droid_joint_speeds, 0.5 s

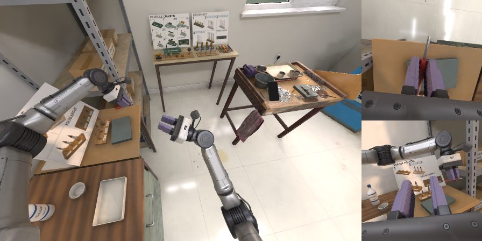R joints 30 -2 -35 98 99 -45 -61, 478 147 1045, 3 95 30, 100 -3 0, 28. L joints 76 57 -73 72 101 -82 124, 606 415 960, 10 -37 -92, -94 -33 4, 13. Torso joints 294. Base. Camera 231 17 1434, 57 13 -81, 23 -97 0

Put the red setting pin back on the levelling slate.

[0.00, 0.00, 0.00, 0.00, 0.00, 0.00, 0.00, 0.71, -0.04, -0.36, -0.21, -0.74, -0.52, 0.10, -0.12, 1.00, 0.000, 0.000, 0.000, 0.000]
